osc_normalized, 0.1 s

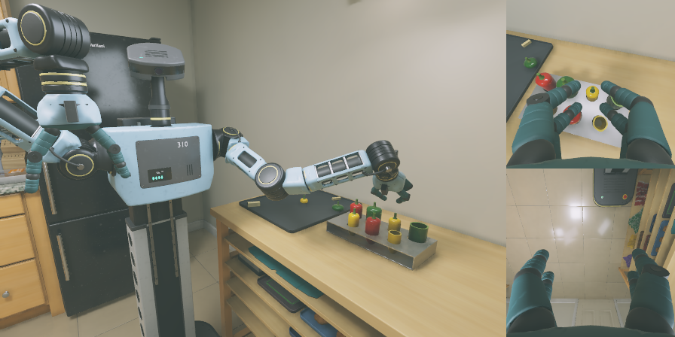R 381 -251 1219, 0 0 -100, 0 100 0, 112, tips 19 -66 131, 19 66 131, -19 66 131, -19 -66 131. L 535 559 1050, -16 73 -66, 98 22 0, 27, tips 18 22 131, 19 -21 131, -19 -21 131, -19 21 131. Base. Camera 906 -276 1330, -78 58 -23, 60 80 -1

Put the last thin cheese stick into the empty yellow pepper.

[0.000, 0.000, 0.000, 0.000, 0.000, 0.000, -1.00, 0.000, 0.000, 0.000, 0.000, 0.000, 0.000, 0.000, 0.000, 0.000, 0.000, 0.000, 0.000, -0.118, 0.075, -0.024, -0.015, 0.001, -0.055, 0.61, 0.000, -0.016, -0.004, 0.000, 0.023, -0.011, 0.000, 0.019, -0.006, 0.000, -0.024, -0.007, 0.000, 0.000, 0.000]
